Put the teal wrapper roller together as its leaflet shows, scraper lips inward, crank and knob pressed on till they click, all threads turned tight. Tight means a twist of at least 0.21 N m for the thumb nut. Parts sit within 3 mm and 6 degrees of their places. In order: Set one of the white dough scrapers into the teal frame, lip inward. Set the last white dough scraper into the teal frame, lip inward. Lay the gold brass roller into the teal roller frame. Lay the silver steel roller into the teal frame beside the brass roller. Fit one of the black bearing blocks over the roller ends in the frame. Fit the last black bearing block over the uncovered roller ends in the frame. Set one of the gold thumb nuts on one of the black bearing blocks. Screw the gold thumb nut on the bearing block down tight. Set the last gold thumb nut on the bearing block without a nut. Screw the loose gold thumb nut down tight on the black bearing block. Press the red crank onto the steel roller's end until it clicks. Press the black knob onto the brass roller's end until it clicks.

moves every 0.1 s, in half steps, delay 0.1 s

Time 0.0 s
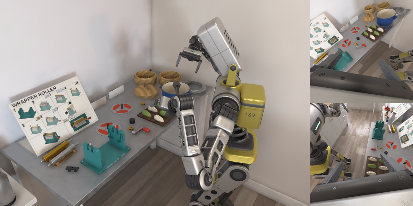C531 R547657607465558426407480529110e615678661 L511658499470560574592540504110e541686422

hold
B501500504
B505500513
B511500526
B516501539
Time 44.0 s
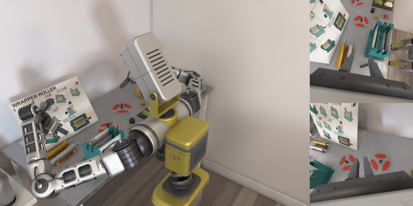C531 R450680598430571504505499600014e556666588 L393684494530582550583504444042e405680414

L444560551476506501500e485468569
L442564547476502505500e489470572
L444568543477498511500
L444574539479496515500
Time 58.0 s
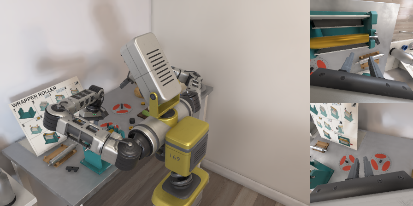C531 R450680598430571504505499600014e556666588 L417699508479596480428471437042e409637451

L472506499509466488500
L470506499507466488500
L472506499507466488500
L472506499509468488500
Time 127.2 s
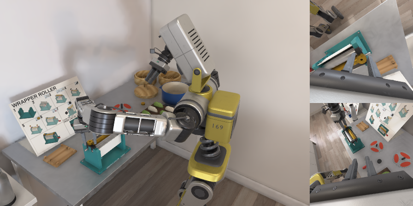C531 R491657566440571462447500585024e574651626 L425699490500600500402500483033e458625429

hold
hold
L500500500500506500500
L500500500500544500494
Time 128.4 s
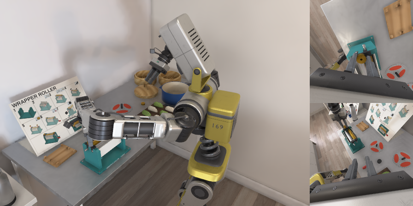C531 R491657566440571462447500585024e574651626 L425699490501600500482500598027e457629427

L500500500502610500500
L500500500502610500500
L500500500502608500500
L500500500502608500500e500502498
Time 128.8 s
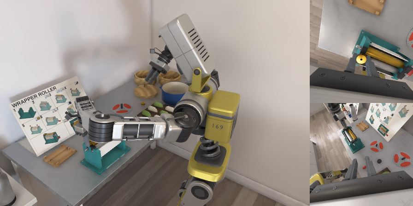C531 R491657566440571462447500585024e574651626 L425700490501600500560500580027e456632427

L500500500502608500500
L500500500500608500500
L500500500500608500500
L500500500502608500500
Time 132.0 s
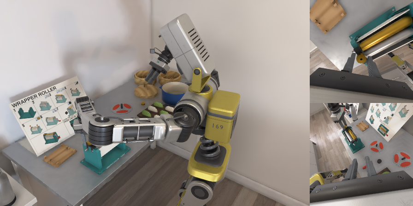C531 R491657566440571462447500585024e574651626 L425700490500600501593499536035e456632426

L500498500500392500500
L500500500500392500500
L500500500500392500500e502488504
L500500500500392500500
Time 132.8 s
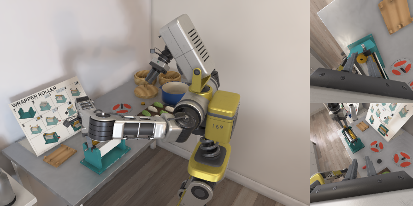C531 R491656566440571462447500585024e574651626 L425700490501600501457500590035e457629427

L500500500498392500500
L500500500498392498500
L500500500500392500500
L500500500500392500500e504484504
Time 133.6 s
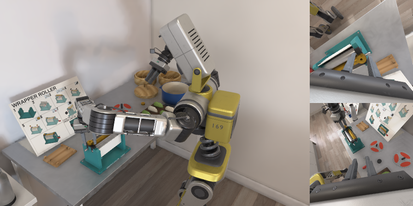C531 R491657566440571462447500585024e574651626 L425700490500600501402500482035e458625429

hold
L500500500500500500488
hold
L500500500500508500500
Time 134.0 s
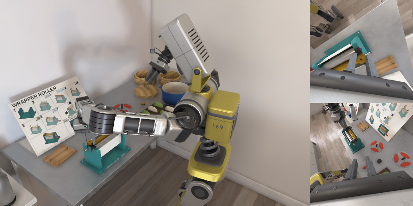C531 R491657566440571462447500585024e574651626 L425700490500600501402500482027e458625429

L500500500500546500500
L500500500500586500495
L500500500500606500500
L500500500500608500500
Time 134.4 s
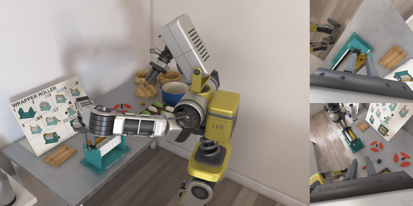C531 R491657566440571462447500585024e574651626 L425700490501600500407500536027e457627428

L500500500500608500500e498506500
L500500500502608500500
L500500500502608500500
L500500500500608502500
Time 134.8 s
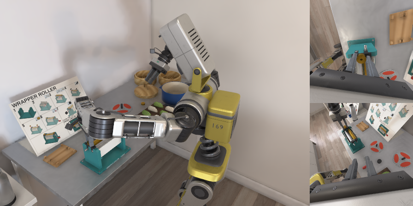C531 R491657566440571462447500585024e574651626 L425700490501600500462500593026e457629427

L500500500502608502500
L500500500502608500500e500504498
L500500500500610500500
L500500500500610500500
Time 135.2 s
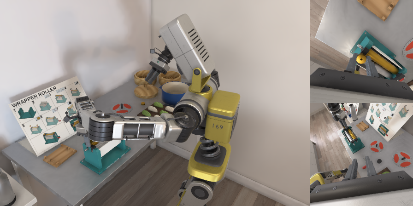C531 R491657566440571462447500585024e574651626 L425700490500600500542500591026e456631427

L500500500502608500500
L500500500502608500500
L500500500500608500500e500504498
L500500500500608500500
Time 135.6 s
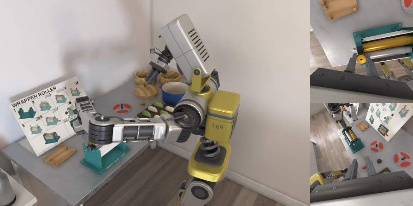C531 R491657566440571462447500585024e574651626 L425700490501600500595499531026e456633426

L500500500500608500500
L500500500502608500500
L500500500502608500500e500502498
L500500500500608502500
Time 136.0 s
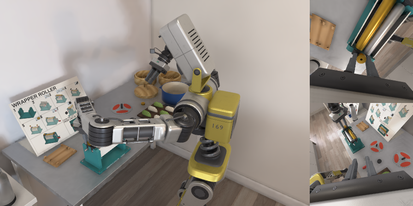C531 R491656566440571462447500585024e574651626 L425700490501600501587499451026e456634426

L500500500500610502500
L500500500502610500500
L500500500502608500500
L500500500500608500500e500500500
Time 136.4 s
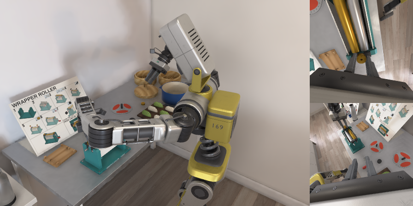C531 R491657566440571462447500585024e574651626 L425700490501600500523500403026e456636425

L500500500500608500500
L500500500500608500500
L500500500502608500500
L500500500502600500510
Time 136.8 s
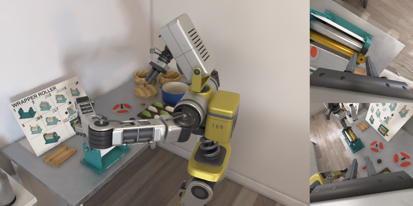C531 R491657566440571462447500585024e574651626 L425700490501600500445501417026e456637425

L500500500500564500508
L500500500500516500500e500496502
L500500500500458500500
L500500500500412500500
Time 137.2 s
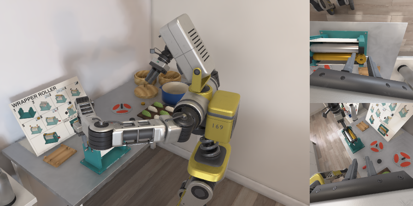C531 R491657566440571462447500585024e574651626 L425700490501600500434501425034e456637425

L500500500500394500500e500494502
L500500500500392500500
L500500500500392500500
L500500500500392500500e500492504
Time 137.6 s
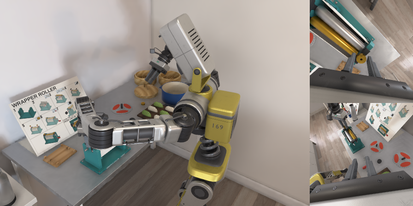C531 R491656566440571462447500585024e574651626 L425700490500600500509500400034e456636425

L500500500500392500500
L500500500500392498500
L500500500500392498500
L500500500500392500500e502490500
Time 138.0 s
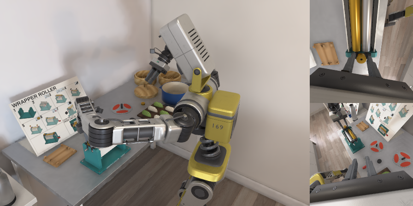C531 R491657566440571462447500585024e574651626 L425700490501600501579500439034e456635426

L500500502500392500500
L500500500500390500500
L500500500498390500500
L500500500500392500500e502488502
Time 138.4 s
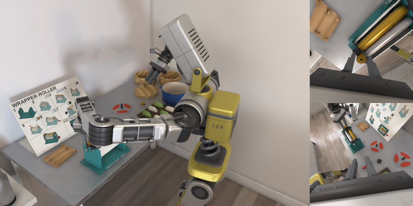C531 R491657566440571462447500585024e574651626 L425700490500600500599500517034e456634426

L500500500500392500500
L500500500500392498500
L500500500500392498500
L500500500500392500500e502488502
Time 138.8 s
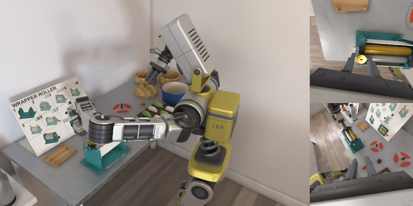C531 R491657566440571462447500585024e574651626 L425700490501600501555499583034e456632426

L500500500498392500500
L500500500498392500500
L500500500500392500500
L500500500500392500500e502488504
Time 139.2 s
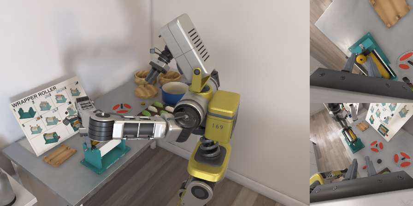C531 R491657566440571462447500585024e574651626 L425700490500600500477500597034e457630427

L500500500500392500500
L500500500500392500500
L500500500500392498500
L500500500500392498500e502486506
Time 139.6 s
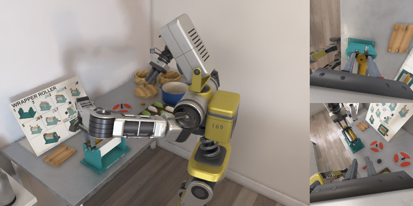C531 R491657566440571462447500585024e574651626 L425700490500600501413500549034e457628428

L500500500500392500500
L500500500498398500500
L500500500500436500500
L500500500500478500500
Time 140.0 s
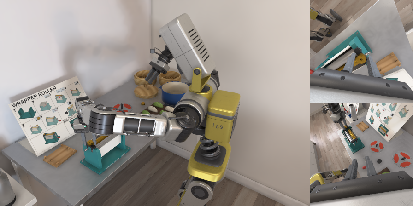C531 R491657566440571462447500585024e574651626 L425700490500600500401500483034e457625429

hold
hold
L500500500500500500489
hold
hold
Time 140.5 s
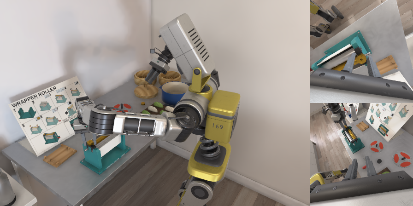C531 R491657566440571462447500585024e574651626 L425700490500600500402500481026e457625429

L500500500500502500496
L500500500500508500500
L500500500500546500500
L500500500500586500500
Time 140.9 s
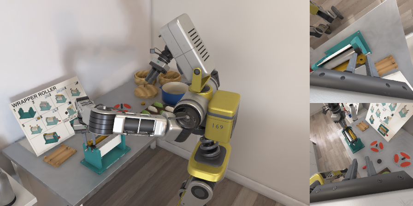C531 R491657566440571462447500585024e574651626 L425700490500600500401500489026e457626429

L500500500500604500500
L500500500502608500500e500506496
L500500500502608500500
L500500500500608500500
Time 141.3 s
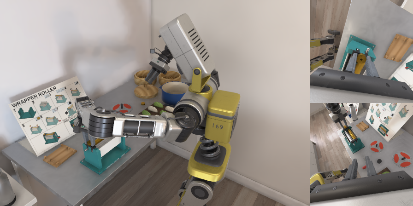C531 R491657566440571462447500585024e574651626 L425700490501600501421500562026e457628428

L500500500500610502500
L500500500500610502500
L500500500500608500500
L500500500500608500500e500502498
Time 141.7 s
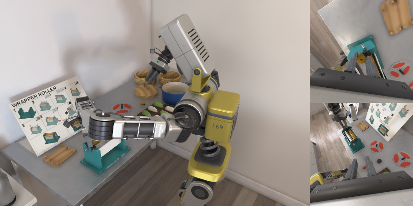C531 R491656566440571462447500585024e574651626 L425700490500600500492500600026e456631427

L500500500500608500500
L500500500502608500500
L500500500502608500500
L500500500500610500500
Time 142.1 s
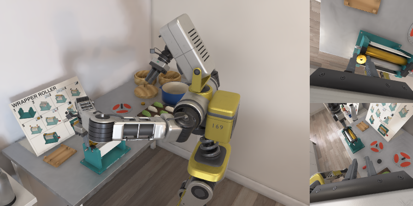C531 R491657566440571462447500585024e574651626 L425700490500600501568499574026e456632426

L500500500500610500500e500504498
L500500500500608500500
L500500500500608500500
L500500500500608500500
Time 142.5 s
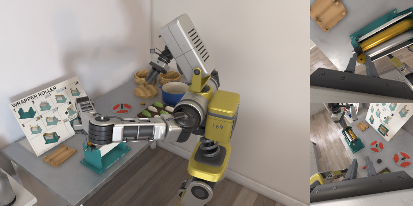C531 R491657566440571462447500585024e574651626 L425700490500600500600500500026e456634426

L500500500502608500500e500502498
L500500500502608500500
L500500500500610500500
L500500500500610500500
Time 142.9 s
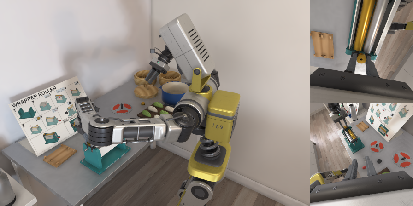C531 R491656566440571462447500585024e574651626 L425700490501600501568500427026e456635426

L500500500500608500500
L500500500502608502500e500500500
L500500500502608500500
L500500500500608500500
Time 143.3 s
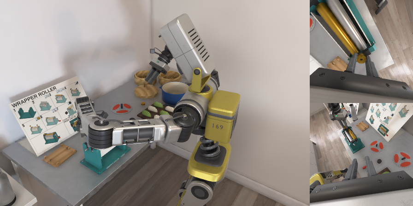C531 R491657566440571462447500585024e574651626 L425700490500600501493501400025e456636425

L500500500500608500500
L500500500500602500510
L500500500500564500500
hold
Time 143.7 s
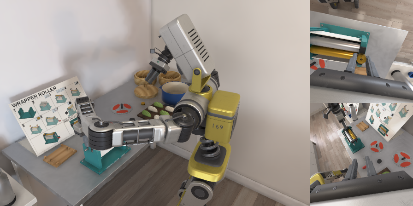C531 R491657566440571462447500585024e574651626 L425700490501600500426501433035e456638425

hold
L500500500500492500500
L500500500500456500500e502492498
L500500500500416500500
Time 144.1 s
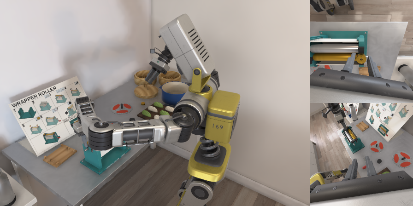C531 R491657566440571462447500585024e574651626 L425700490501600500428501430035e456637425

L500500502500398500500
L500500500500394500500
L500500500500394500500e502488500
L500500500500394500500
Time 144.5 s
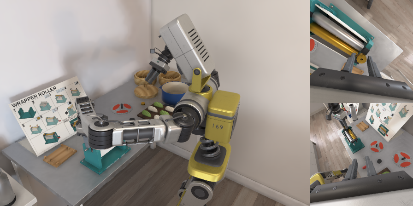C531 R491657566440571462447500585024e574651626 L425700490500600501496501400035e456636426

L500500500500394500500
L500500500500394498500
L500500500500394498500
L500500500500394500500e502490500
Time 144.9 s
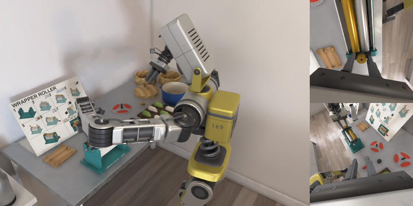C531 R491657566440571462447500585024e574651626 L425700490501600501569500428035e456635426

L500500500500394500500
L500498500500394500500
L500500500498394500500
L500500500500394500500
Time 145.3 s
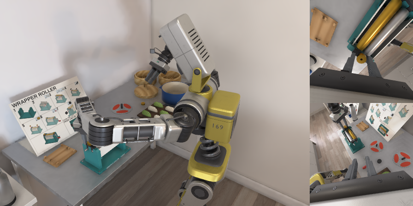C531 R491657566440571462447500585024e574651626 L425700490500600501600500500035e456633426

L500500500500394500500e502488502
L500500500500394498500
L500500502500394500500
L500500500500394500500
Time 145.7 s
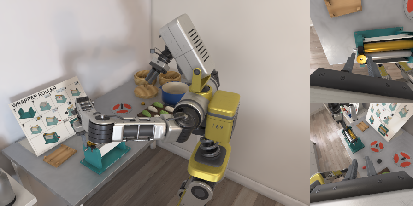C531 R491657566440571462447500585024e574651626 L425700490501600501569499572035e456632427

L500500500500394500500
L500500500500394500500e502486504
L500500500500394498500
L500500500500394498500
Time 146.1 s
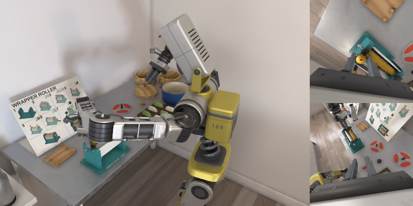C531 R491656566440571462447500585024e574651626 L425700490500600501496499600035e457630427

L500500500500394500500
L500500500498394500500
L500500500498394498500e502486506
L500500500500402500500
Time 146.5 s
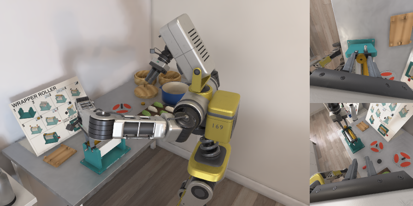C531 R491657566440571462447500585024e574651626 L425700490500600500425500566035e457628428

L500500500500438500500
hold
hold
L500500500500500500500
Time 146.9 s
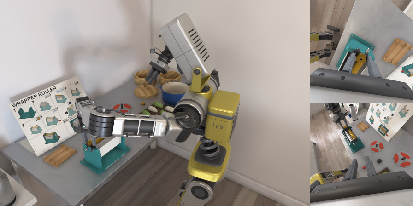C531 R491657566440571462447500585024e574651626 L425700490501600501406500534035e457627428

hold
L500500500500500500486
hold
hold
hold
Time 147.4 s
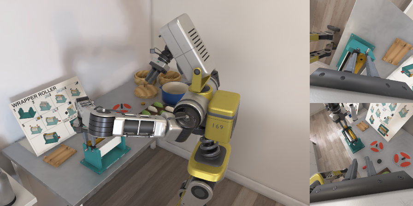C531 R491657566440571462447500585024e574651626 L425700490501600501406500534027e457627428

L500500500500508500491
L500500500500546500500
L500500500500586500500
L498500500500604502500
